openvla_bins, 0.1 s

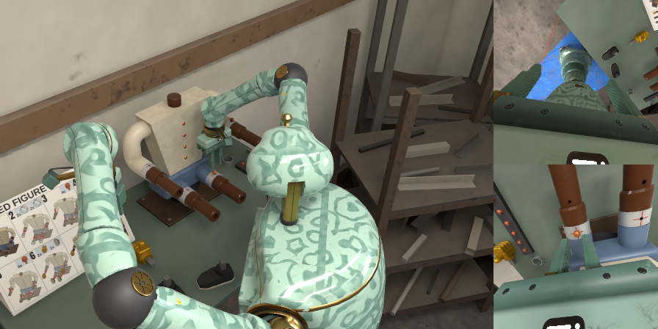R -106 -7 1767, -2 79 62, -70 43 -57, 22. L -278 130 1055, -2 79 61, 15 -60 78, 110. Base. Camera 1268, 2 -79 -61

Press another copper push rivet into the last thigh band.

133 117 122 130 134 134 51 128 128 128 128 128 128 255 128 128 128
